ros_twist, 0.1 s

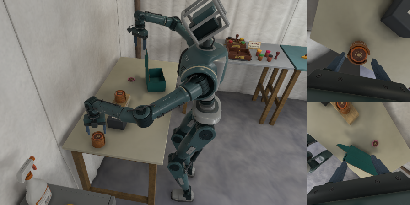R 460 -280 365, 0 1 -100, 87 -49 0, 72. L 573 335 97, 1 0 -100, -95 -32 -1, 78. Base. Camera 121 1142 1011, 12 -78 -62, -98 -18 3

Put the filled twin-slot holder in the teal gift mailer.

right_twist: {linear: {x: 0.000, y: 0.000, z: 0.000}, angular: {x: 0.00, y: 0.00, z: 0.00}}
right_gripper: {position: 0.072}
left_twist: {linear: {x: 0.004, y: -0.005, z: 0.007}, angular: {x: 0.02, y: -0.02, z: 1.05}}
left_gripper: {position: 0.098}
cmd_vel: {linear: {x: 0.000, y: 0.000}, angular: {z: 0.00}}
